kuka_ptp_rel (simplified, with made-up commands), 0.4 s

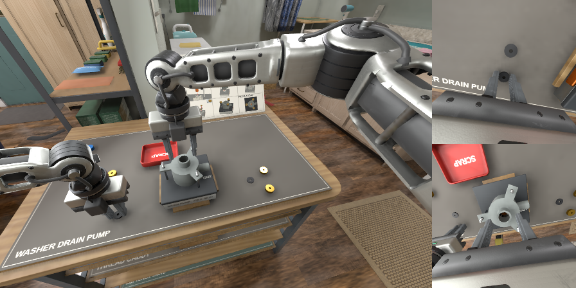R joints 101 9 -101 83 -78 83 -112, 448 18 152, 0 0 -100, 7 -100 0, 50. L joints 89 53 -110 116 -100 72 -111, 378 214 25, 0 0 -100, 8 -100 0, 23. Torso joints 365. Base. Camera 122 -15 465, 73 -13 -67, -18 -98 0

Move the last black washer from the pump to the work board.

R: PTP_REL {A1 -1.35, A2 -0.12, A3 -0.82, A4 0.10, A5 -1.19, A6 -1.25, A7 0.23}
L: PTP_REL {A1 -0.06, A2 0.00, A3 0.06, A4 0.00, A5 -0.04, A6 0.01, A7 0.00}
L: GRIP(33.9)
